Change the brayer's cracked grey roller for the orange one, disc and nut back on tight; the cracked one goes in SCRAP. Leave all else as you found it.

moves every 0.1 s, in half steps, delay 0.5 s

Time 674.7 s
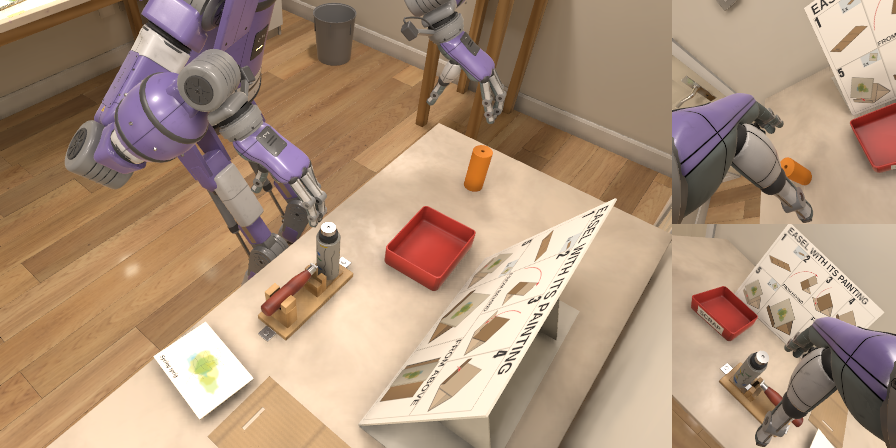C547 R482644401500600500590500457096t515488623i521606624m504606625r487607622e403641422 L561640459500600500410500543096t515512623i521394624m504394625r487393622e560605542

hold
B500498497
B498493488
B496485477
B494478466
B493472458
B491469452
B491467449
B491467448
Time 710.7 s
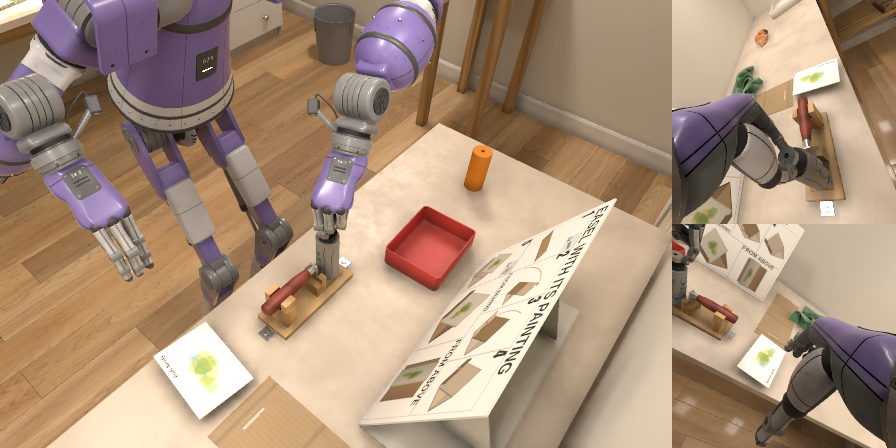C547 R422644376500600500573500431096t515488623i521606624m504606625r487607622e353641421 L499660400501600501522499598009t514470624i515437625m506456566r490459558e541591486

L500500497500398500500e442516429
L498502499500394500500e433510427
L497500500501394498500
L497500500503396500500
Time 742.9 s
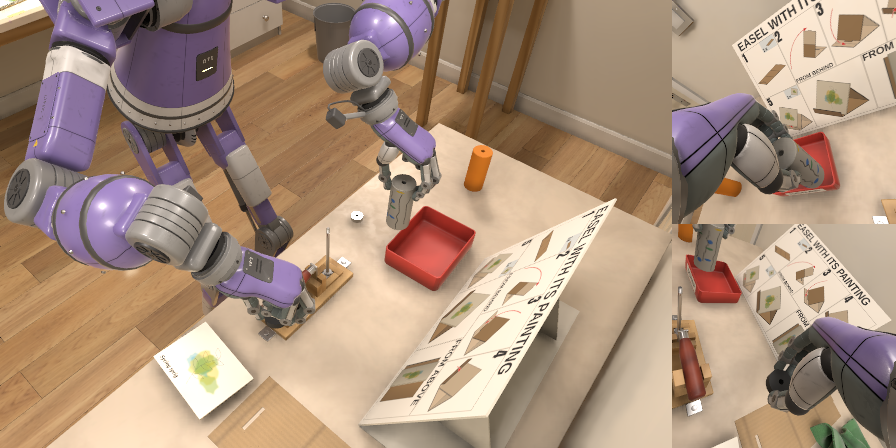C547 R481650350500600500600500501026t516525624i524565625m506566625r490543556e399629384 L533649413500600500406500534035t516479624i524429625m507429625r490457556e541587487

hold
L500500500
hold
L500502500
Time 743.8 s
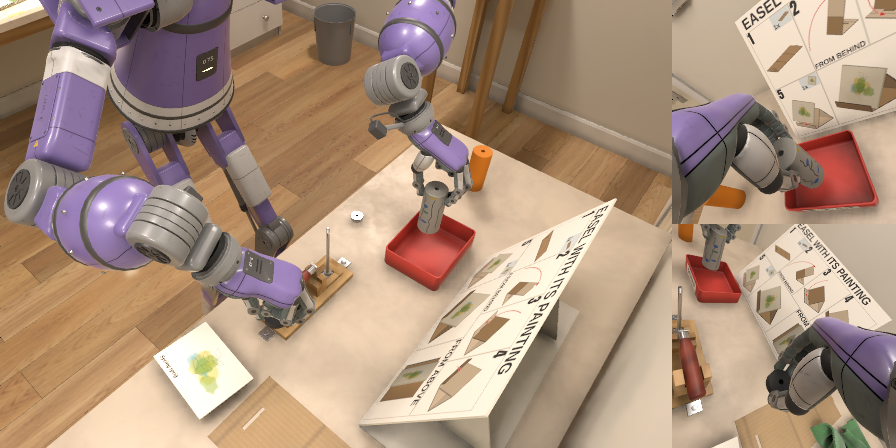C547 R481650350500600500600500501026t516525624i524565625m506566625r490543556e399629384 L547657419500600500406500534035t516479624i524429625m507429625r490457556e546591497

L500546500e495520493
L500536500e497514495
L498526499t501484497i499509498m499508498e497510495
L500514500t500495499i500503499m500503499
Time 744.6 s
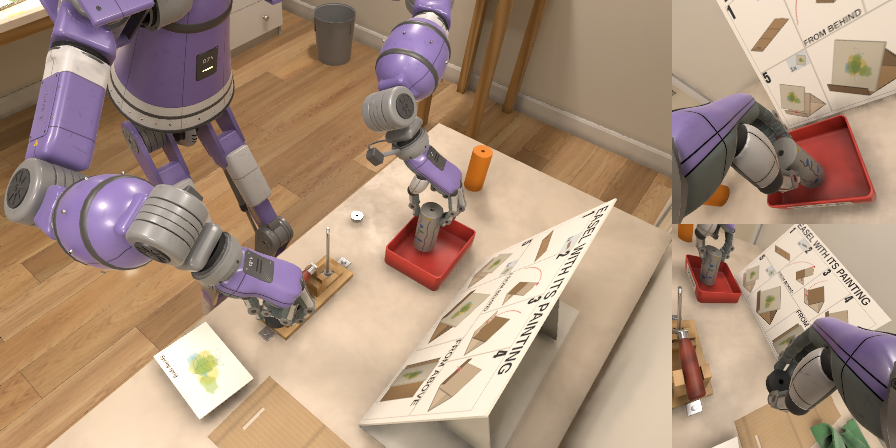C547 R481650350500600500600500501026t516525624i524565625m506566625r490543556e399629384 L547672419500600500406500534035t516479624i524429625m507429625r490457556e545599496

Lt500505500i500494500m500493500r500501502
Lt500510500i500489500m500489500r500501505
Lt500508500r500501505
L500494500r500501505
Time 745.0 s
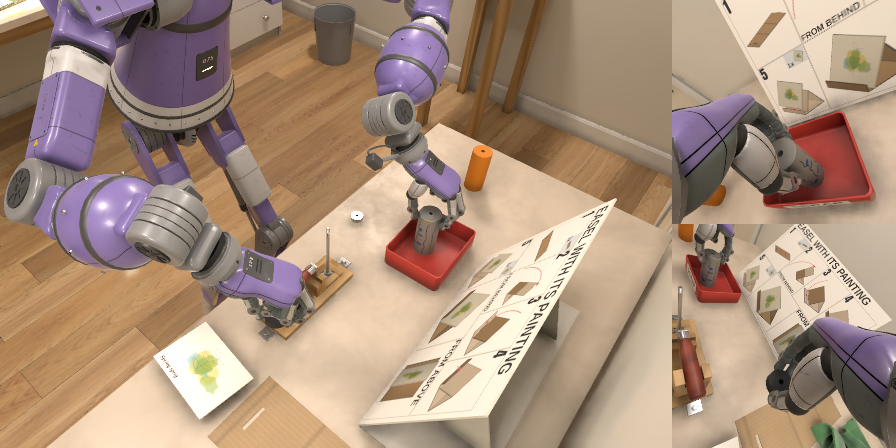C547 R481650351500600500600500501026t516525624i524565625m506566625r490543556e399629384 L547673419500600500406500534038t515481624i524428625m506428625r490457556e545600495

L500480500r500501505
L503462503t500502500i499498500m500497500r500501505
L508442509
L518440526m500498500
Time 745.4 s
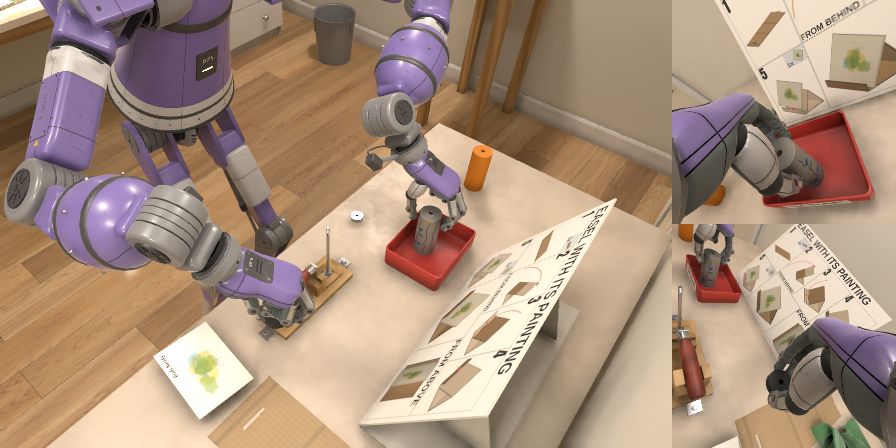C547 R481651350500600500600500501026t516525624i524565625m506566625r490543556e399629384 L547674419500600500406500534050t515486624i524421625m507421625r490458558e545600495

L538462554e518472560
L554484575e520480585
L561494586e516488595
L559494585e509494597
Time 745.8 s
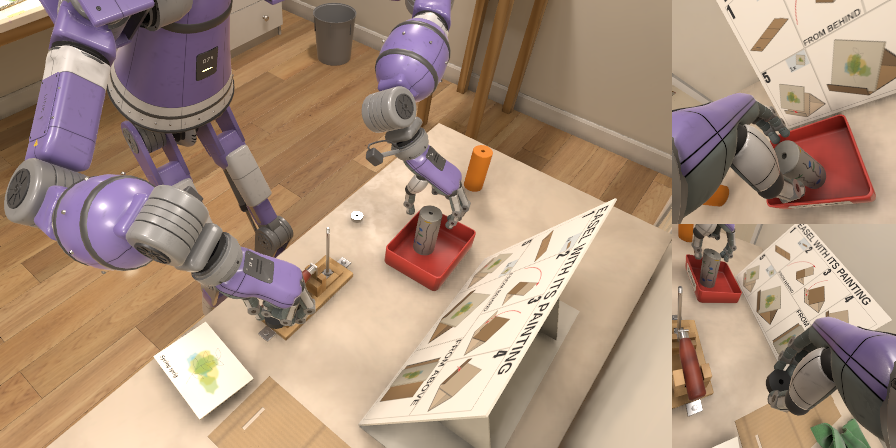C547 R481651350500600500600500501026t516525624i524565625m506566625r490543556e399629384 L547670419500600500406500534061t515491624i524415625m507415625r490459564e545598496

Ri498492498m500495499 L559496585e504496598
L558496583e498494592
L560498587e492496590
L558494580
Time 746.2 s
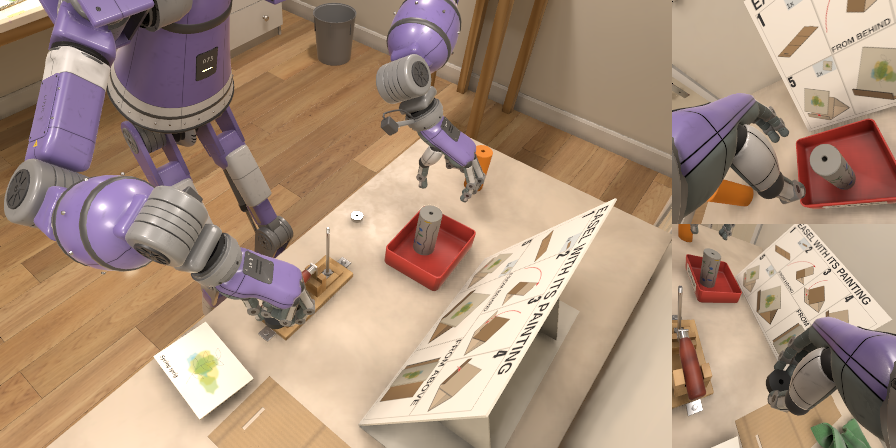C547 R481651350500600500600500501026t516525624i524565625m506566625r490543556e399629384 L554661429501600500406500534063t515492624i523414625m507414625r490459566e549592508

L553496574
L542498562
L531498544
L519498527
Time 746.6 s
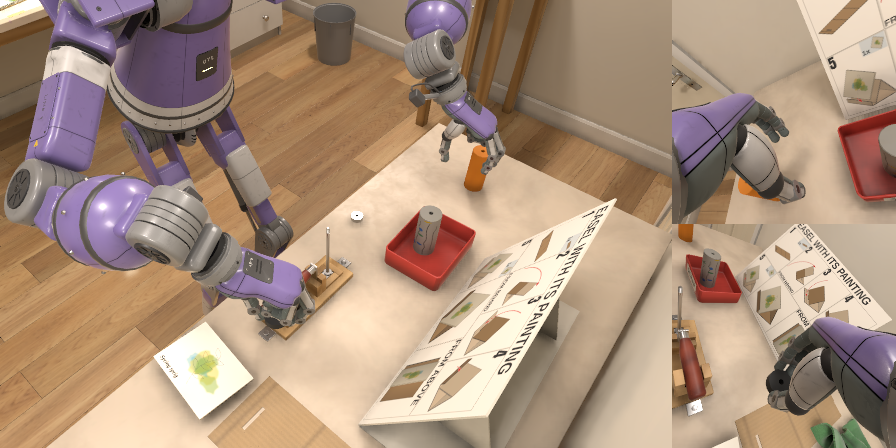C547 R481651350500600500600500501026t516525624i524566625m506566625r490543556e399629384 L566660447500600500406500534063t515492624i523414625m507414625r490459566e550591529

L509500511
L503500503
hold
hold
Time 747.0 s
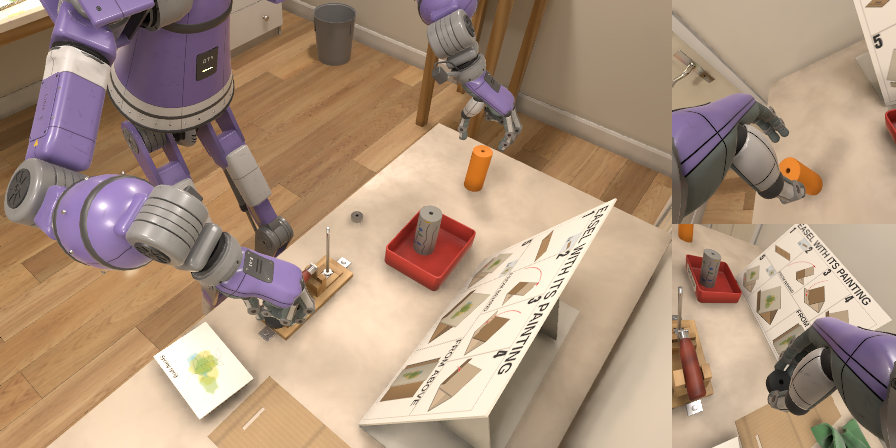C547 R481650351500600500600500501026t516525624i523566625m506566625r490543556e399629384 L578659464500600500406500534063t515492624i523414625m507414625r490459566e546591546

hold
L500512500499500502500t500499500i500502500m500502500
L500524500t500496500
L500536500t501489500i500505500m500505500r500500498
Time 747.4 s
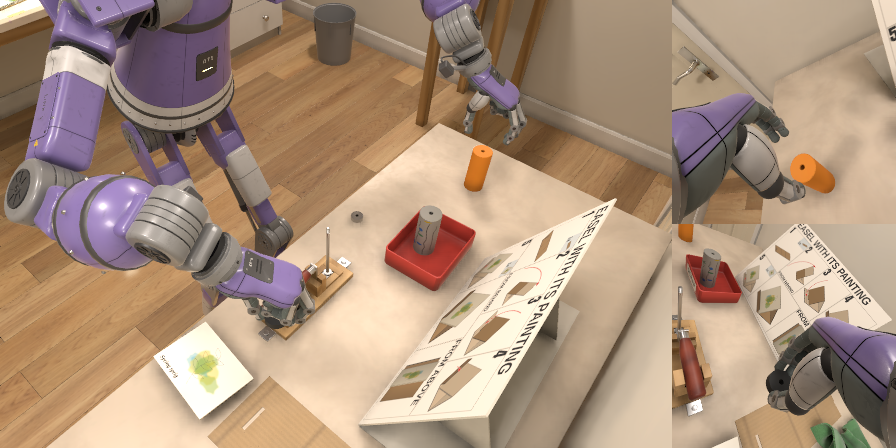C547 R481651350500600500600500501026t516525624i523566625m506566625r490543556e399629384 L580659466500600500406500534063t515492624i523414625m507414625r490459566e546592548

L500544497t500499500i501500500m500501500r500501500
L500546500i500499500e505508485
L500542500t499499500i500503500m500503500r500500501
L500532500t500496500i500505500m500505500
L500526500i500505500
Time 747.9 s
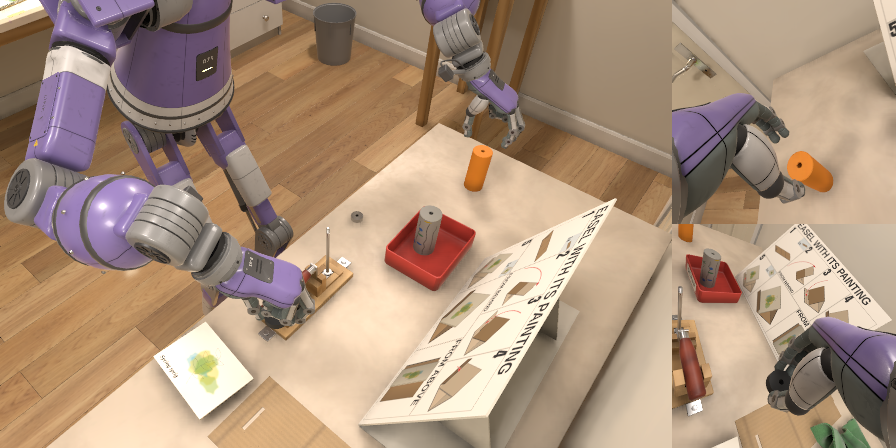C547 R481650350500600500600500501026t516525624i523566625m506566625r490543556e399629384 L580662466500600500406500534060t515490624i523416625m507415625r490459566e546592547

L500514500t500496500i500505500m500505500
Lt500496500i500505500m500505500
Lt500496500i500505500m500505500
Lt500496500i500505500m500505500
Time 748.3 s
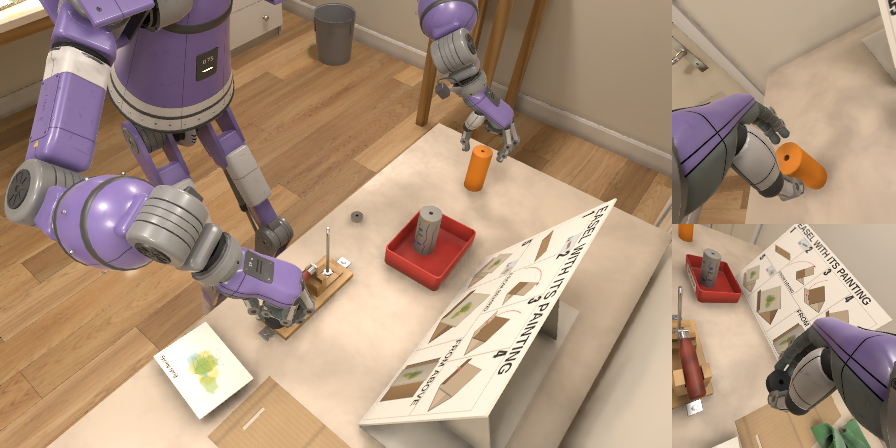C547 R481651350500600500600500501026t516525624i523566625m506566625r490543556e399629384 L580671466500600500406500534054t515487624i524418625m507418625r490460566e546594545

Rt500513497i499492498 Lt500496500i500505500m500505500
Lt500501500i500505500m500505500
Lt500496499i500502499m500502499
Lt501487497i499505499m500504498r500500498
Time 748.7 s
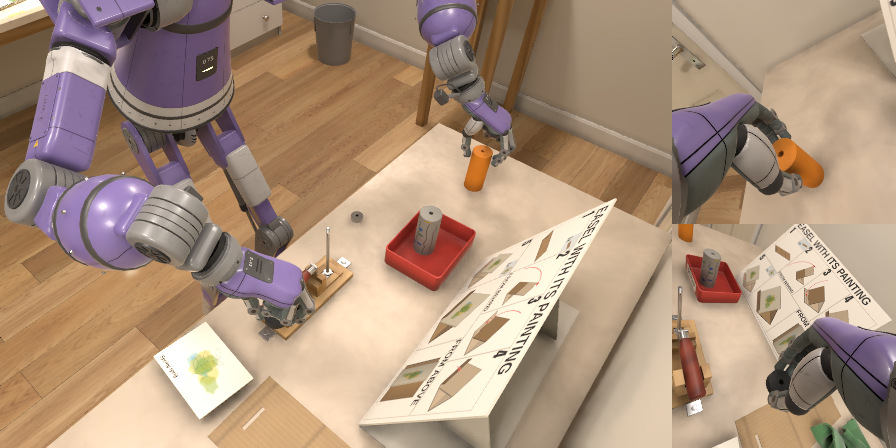C547 R481650350500600500600500501026t516525624i523566625m506566625r490543556e399629384 L580674466500600500406500534043t515482624i524424625m506425625r490460566e547596544

Lt502477495i499507498m499507497r500500497
L500500500t502478495i499509498m499509497
L500498500t501479495i499511498m500510497r500500497
L498484499m500511497r500500497
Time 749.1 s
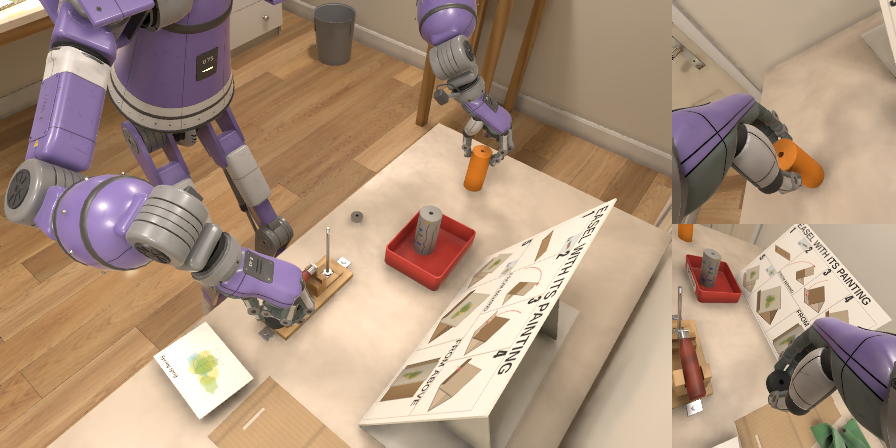C547 R481650350500600500600500501026t515525624i524566625m506566625r490543556e399629384 L580674466500600500406500534038t515482625i524429625m506429625r490460566e547596544

L492466494
L473454477t501479495r500500497
L451452456
L434456441e512484452
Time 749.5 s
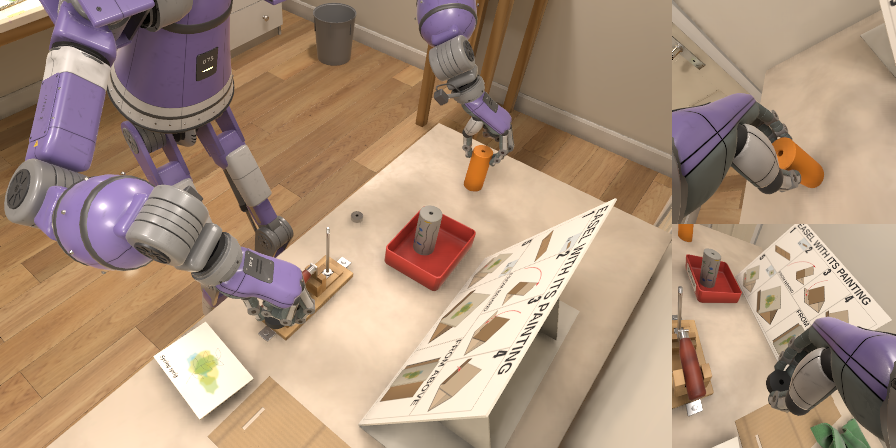C547 R481650350500600500600500501026t515525624i524566625m506566625r490543556e399629384 L580674466500600500406500534035t516478624i524428625m506429625r490460563e547596544

L425460434m500510497r500499498e513482438
L421462433e511486428
L419464431e509486421
L418462430r500499499e504484415
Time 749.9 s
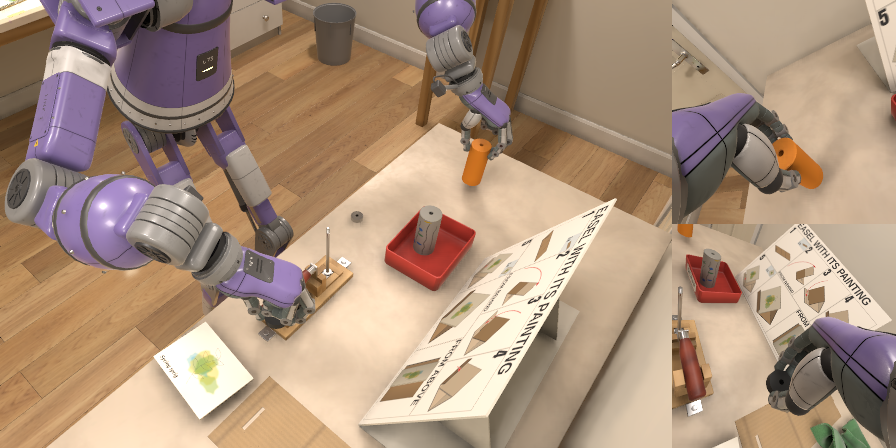C547 R481650351500600500600500501026t515525624i524566625m506566625r490543556e399629384 L576667463500600500406500534035t515479624i524429625m506429625r490460560e547594544

L419464431e500484411
L419460431e494482408
L421464433r500499499e487484405
L422462431e481482405
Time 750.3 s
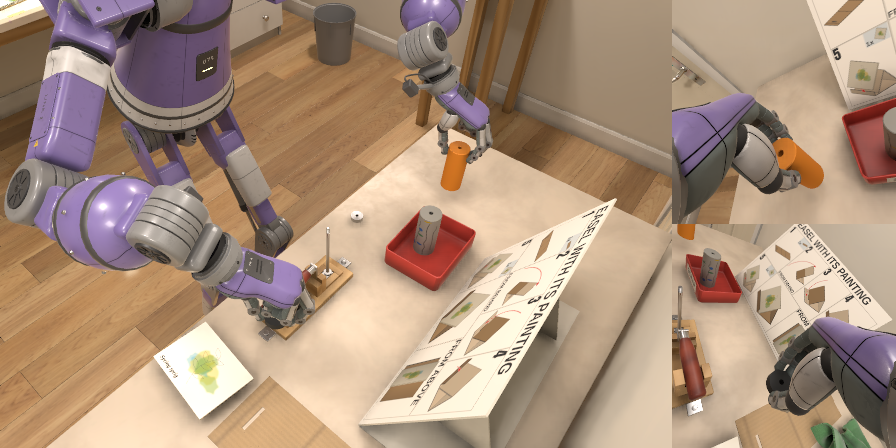C547 R481650350500600500600500501026t515525624i524566625m506566625r490543556e399629384 L560659449500600500406500534035t515479624i524429625m506429625r490459557e549591533

L421464433e474484404
L419464431e468482407
R500498500501500498500 L419460431
L419464431
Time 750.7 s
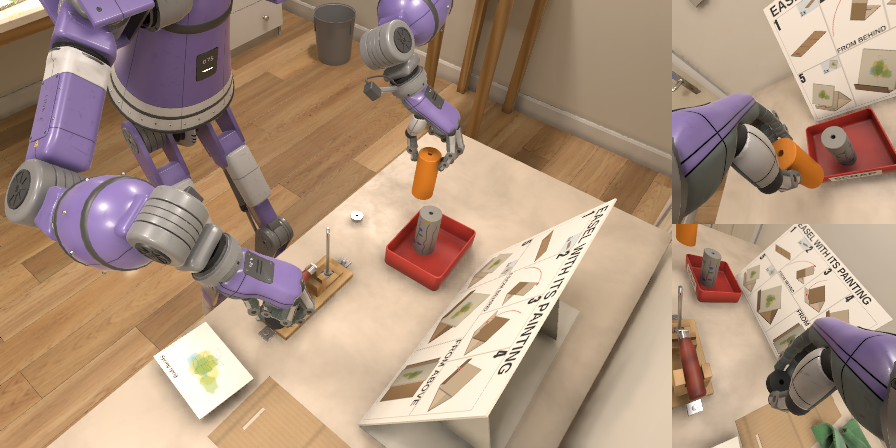C547 R481651350500600500600500501026t515525624i524566625m506566625r490543556e399629384 L543651435500600500406500534035t515479624i524429625m506429625r490458557e549588514

L421464433
L427466438e445482422
L434470444e448482435
L450476457e456488450
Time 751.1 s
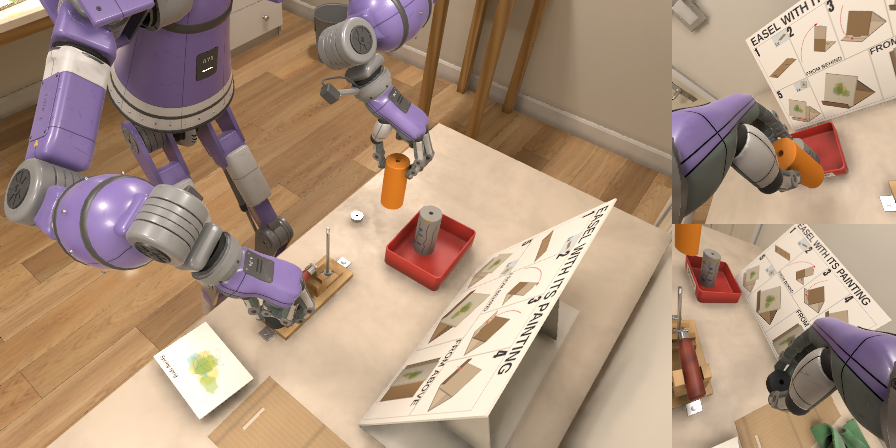C547 R481650350500600500600500501026t515525624i524566625m506566625r490543556e399629384 L526643420500600500406500534035t515479624i524429625m506429625r490457556e544584494

L468484473e472490471
L485494487e486496486
Rt502513497m500494498 L495496496
hold
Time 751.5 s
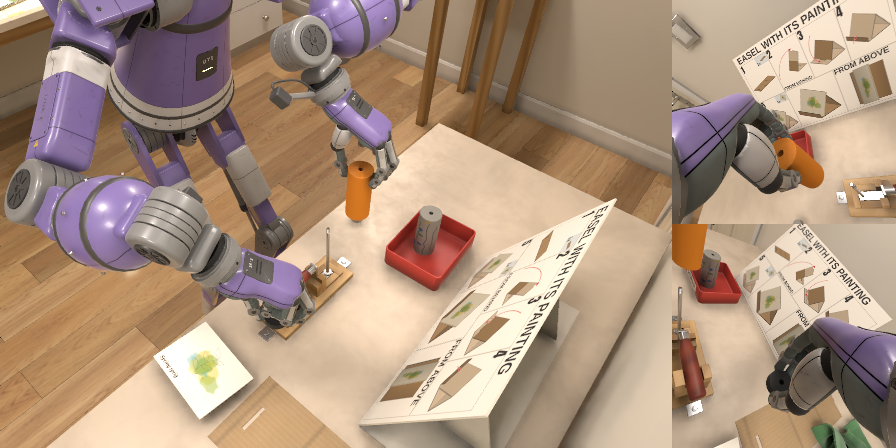C547 R481651350500600501600500501026t515525624i524566625m506566625r490543556e399629384 L510636406500600500406500534035t515479624i524429625m506429625r490457556e534581476

hold
hold
L498502499
L494504498
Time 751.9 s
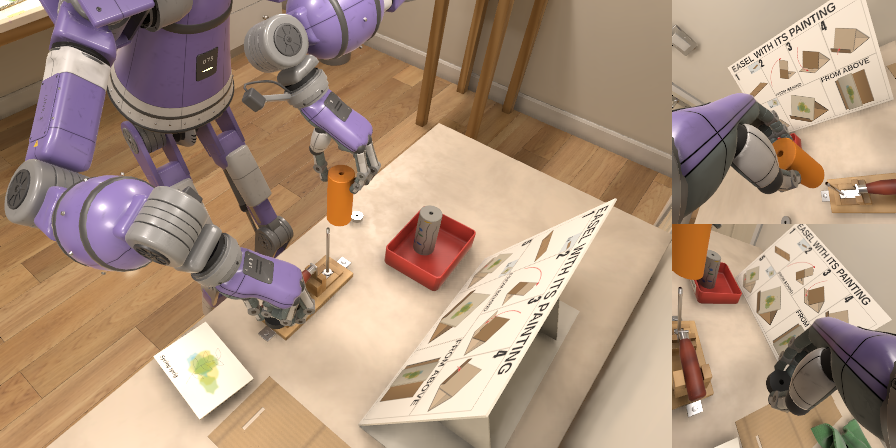C547 R481651351500600501600500501026t515525624i524566625m506566625r490543556e399629384 L503633401500600500406500534035t515479624i524429625m506429625r490457556e527579468

L491506498
L491504498
L491504498
L490504497
